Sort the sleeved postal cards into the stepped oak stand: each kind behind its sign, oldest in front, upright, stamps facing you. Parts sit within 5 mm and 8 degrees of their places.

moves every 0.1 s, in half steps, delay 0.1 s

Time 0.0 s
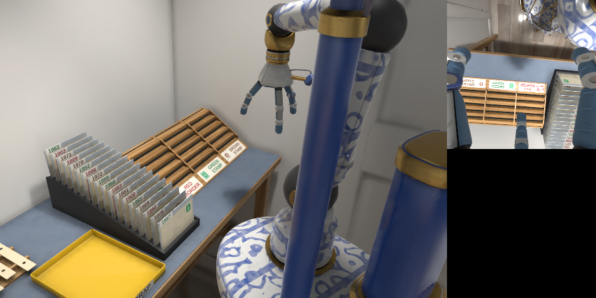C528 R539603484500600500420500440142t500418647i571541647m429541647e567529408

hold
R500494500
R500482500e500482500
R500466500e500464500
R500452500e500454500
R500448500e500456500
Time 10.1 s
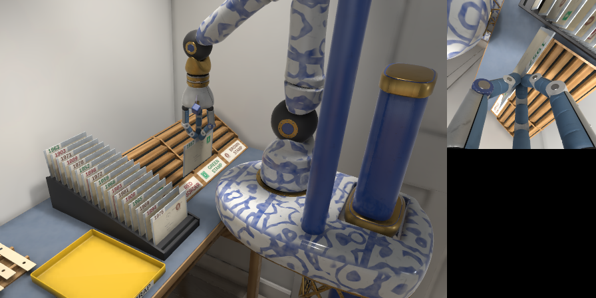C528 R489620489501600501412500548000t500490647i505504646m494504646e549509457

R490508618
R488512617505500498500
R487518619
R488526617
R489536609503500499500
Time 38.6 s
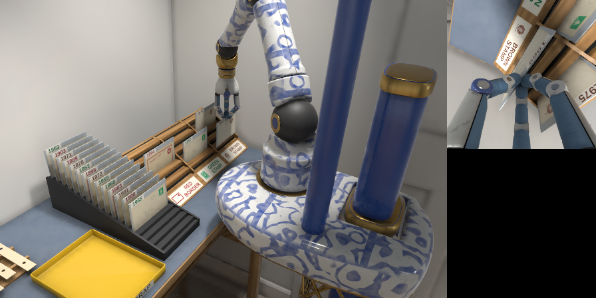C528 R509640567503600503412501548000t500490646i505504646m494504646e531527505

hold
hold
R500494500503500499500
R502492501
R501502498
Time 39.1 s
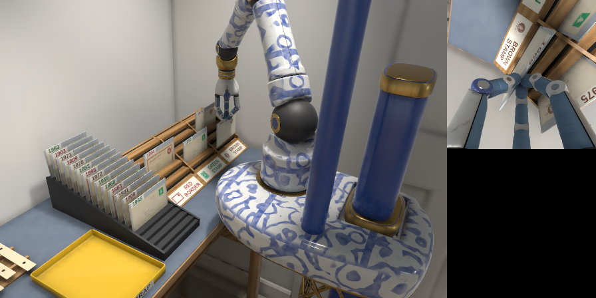C528 R509640568503600504412501548000t500490646i505504646m494504646e531527505

R501514498
R499514497
R497510497
R496510499499498502500
R496512505499498504500
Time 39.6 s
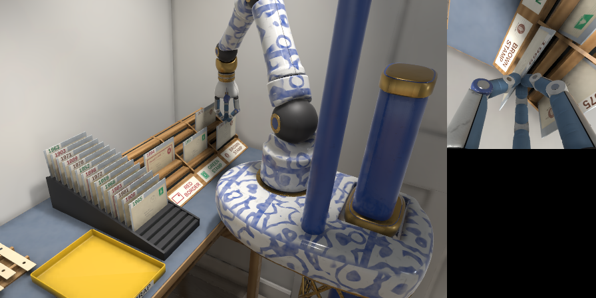C528 R509643567503600504412501548000t500490646i505504646m494504646e530528506

R498514510497500507500
R502514511497500514500
R501518509504500518500
R500520504508500518500
R500520500510500519500
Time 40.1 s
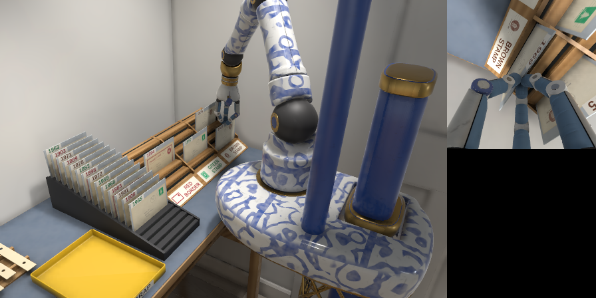C528 R509647569493600505412491547000t500490646i505504646m494504646e534530509

R500518500511500517500
R500510500507500511500
hold
hold
hold
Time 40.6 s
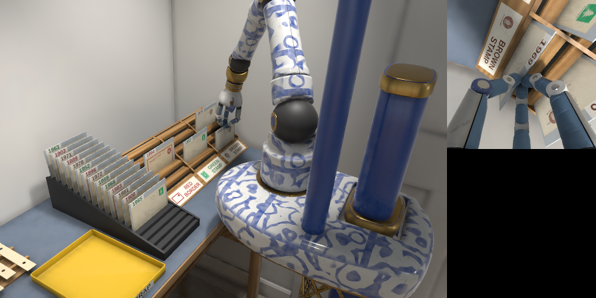C528 R508650569483598510414481547000t500491646i505504646m494504646e539529510

R497502501t500508496
Rt500504498i494496496m506496496
R497500501t500498499i503501499m498501499
R497496501t500493500i509504500m492504500
R497482501t500493501i509504501m492504501
R497464497t500494501
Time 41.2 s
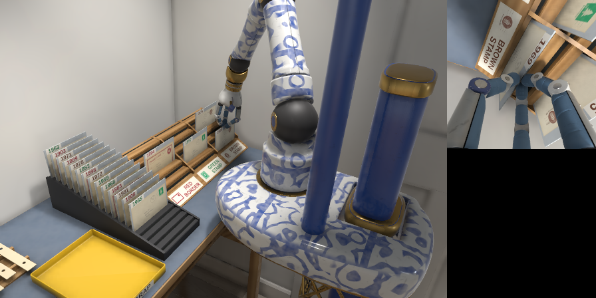C528 R508649570483598510414481547005t500487646i508505645m492505645e539529510

R491448478t500498501
R482440457498500499500
R470446431497500497500t500501500
R460458412
R454470400497500497500
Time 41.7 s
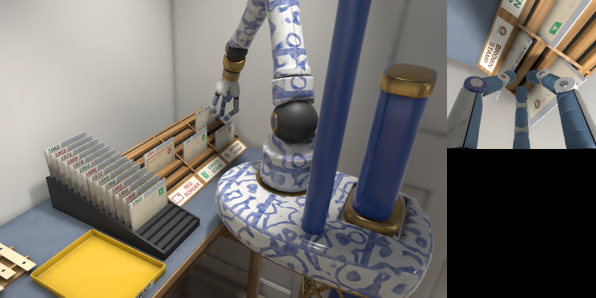C528 R504637562484598510414482547018t500483647i514508647m486508647e538522499

R455478398497500497500
R455484398495500496500
R455488398495500496500
R454492395
R454494395497500497500
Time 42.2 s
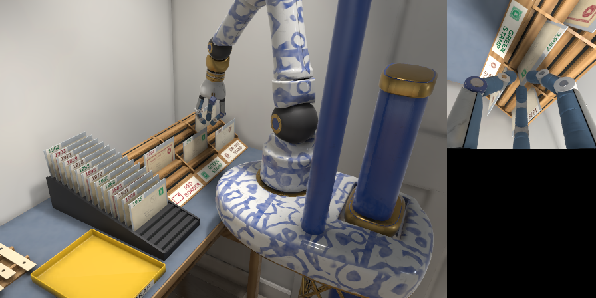C528 R493631535487599508413485547018t500483647i514508647m486508647e536514481

R453494397497500497500
R453494397495500496500
R453496397
R455498398497500497500
R453498397497498497500
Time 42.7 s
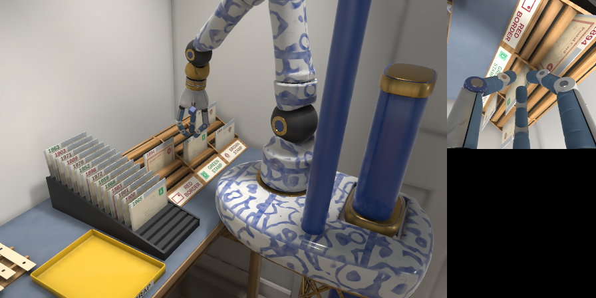C528 R481630507491599506413489548018t500483647i514508647m486508647e536512470

R452498394495498496500
R454500395
R454502395494500498500
R453506397
R452514399497500497500
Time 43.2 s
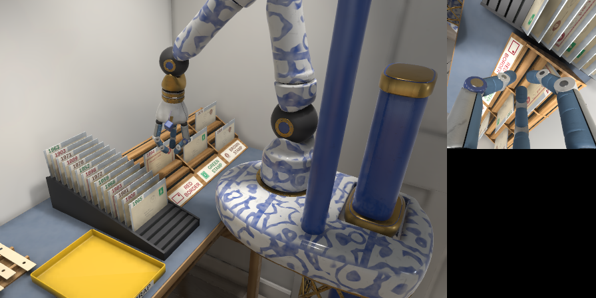C528 R469630480494600504412493548018t500483647i514508647m486508647e532512465

R456526402497500497500
R459538410497500497500
R470546433496500499500
R481548461496500499500
R493532485
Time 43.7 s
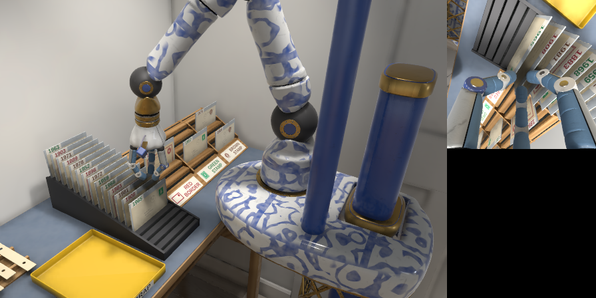C528 R459638456497600502412496548018t500483647i514508647m486508647e517516464

hold
hold
hold
R500514500
R500526500t500501499i499499499m501499499
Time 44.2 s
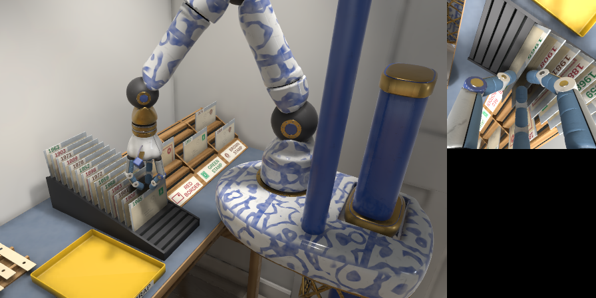C528 R458642454497600501412497548018t500483647i514508647m486508647e513518464

R503526499t500505498i494497497m505497497
R506520496t500503500i498499500m502499500
R508516495t500504501i497498501m503499501
R506514496t500503501i498499501
R505508498t500505500i496498500m503498500
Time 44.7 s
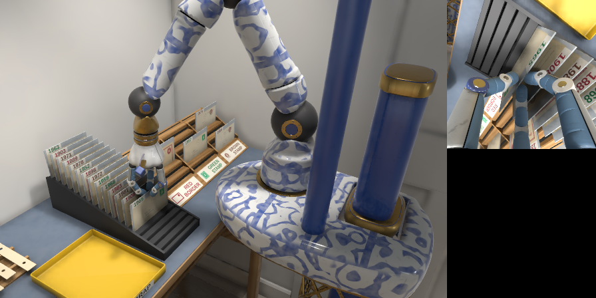C528 R459647453497600501412497548011t500487646i512507646m488507646e509520464

Rt500505500i495497500m504497500
R502498501t500503500m504497500
R502494501t500500499i495497500m500499500
R500490500t500504498i497497498m503498498
R500484500t500508496i494495495m506496495
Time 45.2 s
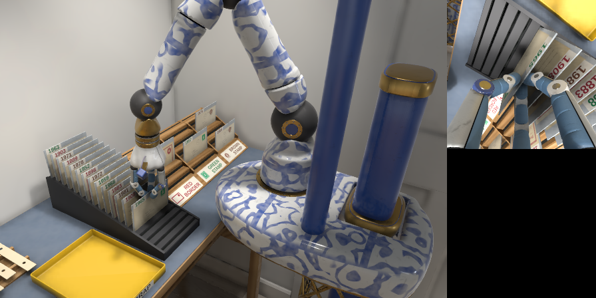C528 R460648453497600501412497548004t500490648i507505648m491505647e509520464

R502468501t500511495i491494493m510494494
R506450502t500511495i491493493m510493494
R513428516m509493495
R523412534t500509495m508493495
R532412557501500498500i490493494m509494494
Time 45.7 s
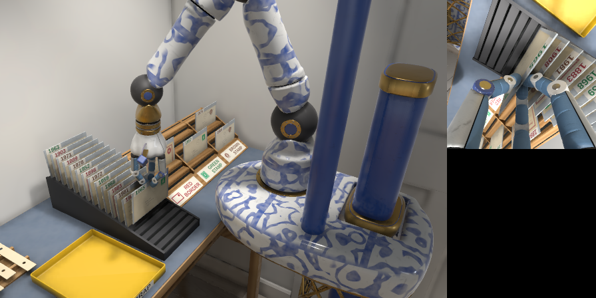C528 R461638454497600501412497548000t500492647i506505646m493505646e518516464

R537422574501500496500
R535434588
R531442595
R523450605501502496500
R512460609
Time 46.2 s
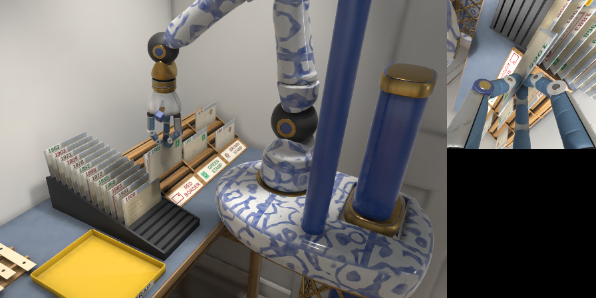C528 R469618473498600501412497548000t500491646i506505646m494505646e538510460

R502470614501500496500
R495476616503500497500
R489484615503500497500
R485490614
R484498618503500497500
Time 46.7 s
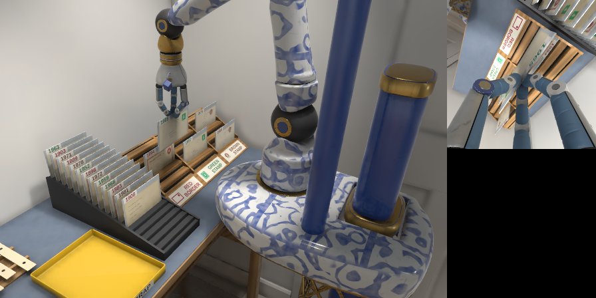C528 R469610502500600502412499548000t500491647i505505646m494505645e534512467

R484504616
R485512614
R488520613503500499500e463534571
R490534607
R490544595503500499500
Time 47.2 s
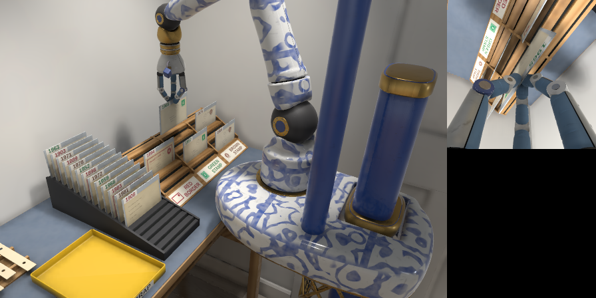C528 R465612533502600503412501548000t500491647i505505646m494505645e523518484

R494548562
R497544531
R498528510
hold
R500502500
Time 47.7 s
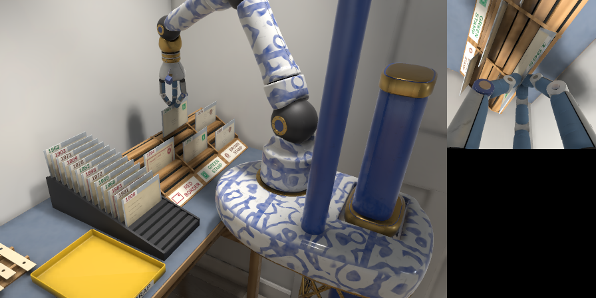C528 R464622547503600503412501548000t500491647i505505646m494505645e517526495

hold
hold
R501498498
hold
R499506497
R499516497
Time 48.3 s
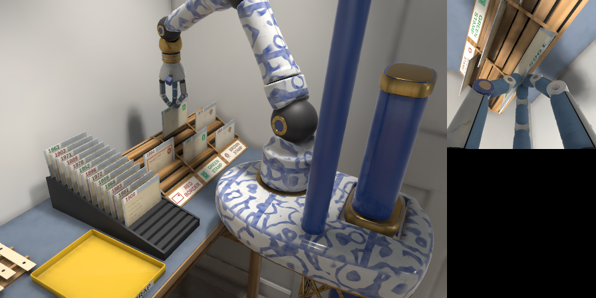C528 R464622547503600504412501548000t500491647i505505646m494505645e517526495

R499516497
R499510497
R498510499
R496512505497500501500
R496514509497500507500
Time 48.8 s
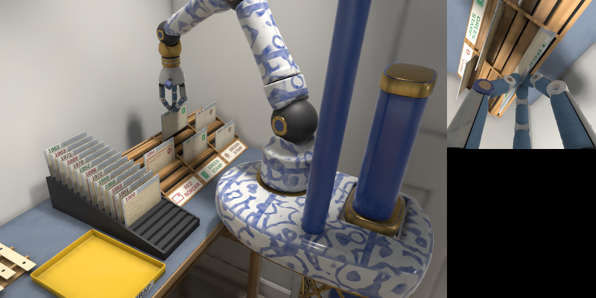C528 R464626546503600504412501548000t500491647i505505646m494505645e516526495

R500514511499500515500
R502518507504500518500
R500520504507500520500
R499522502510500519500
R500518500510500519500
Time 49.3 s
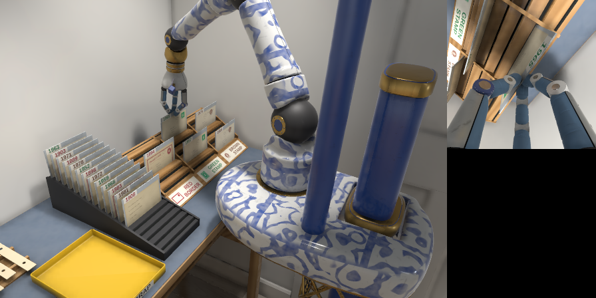C528 R463630548491599505413490548000t500491646i505505646m494505645e519526497

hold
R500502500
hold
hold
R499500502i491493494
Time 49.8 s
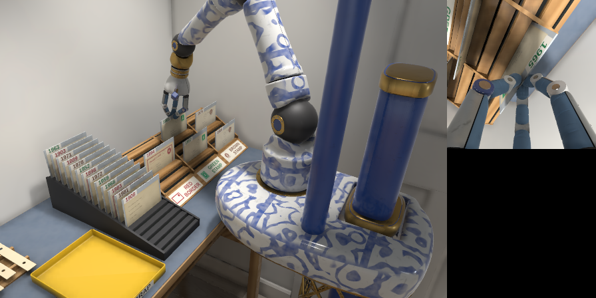C528 R463633549483598509414481547000t500492646i505505646m494505645e522525496

R497500501t500505497i495495495m505496496
R497498501t500497499i503500498m497500499
R497494501t500492500i509503500m492503501
R497482501t500492500
R499464497500498500500t500494501i507503502m494503502
R500442483500492500500t500498501
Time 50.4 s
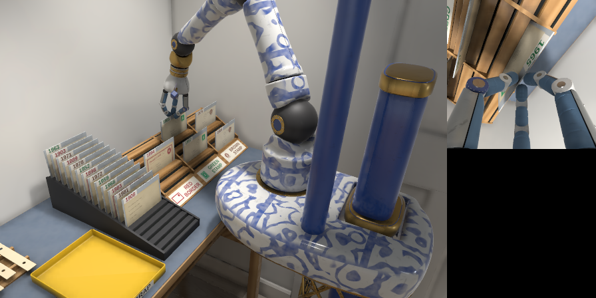C528 R462631549483598509414481547013t500485646i512507646m488507646e522524496

R499428463499480497500
R496432437498458495500t500501500
R492446418498436493500
R492464414498420493500
R492478414498414493500
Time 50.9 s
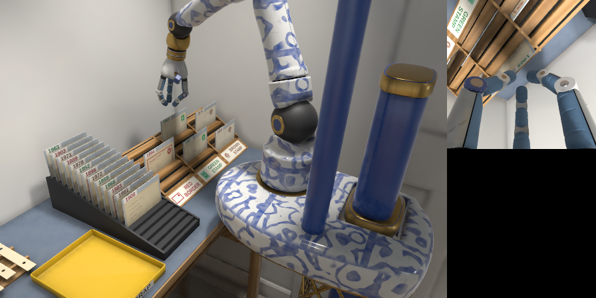C528 R461615537484599504404483521018t500483647i515508647m486509647e528518487

R491490415500412494500
R491496415500412494500
R493502416500412496500
R492506418501414496500
R490508417501414496500
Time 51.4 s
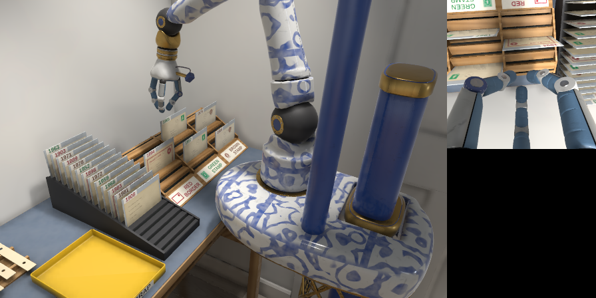C528 R460613514490599494417488446018t500483647i515508647m486509647e530515481

R491512415503414497500
R491516415503412497500
R493516416503412497500
R492518420505414498500
R492524420504414500500
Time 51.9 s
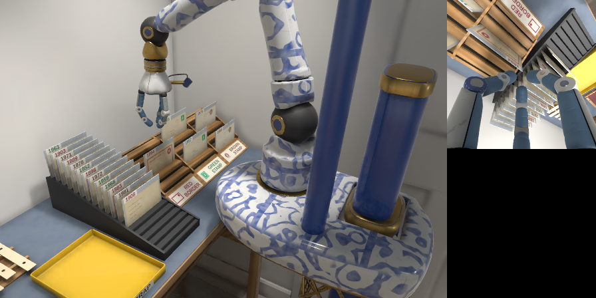C528 R458616492498600493480493402018t500483647i515508647m486509647e529515478

R492526420504414501500e485506505
R493530423504414501500
R495534423504414501500
R493542423503416503500
R493556423503424503500
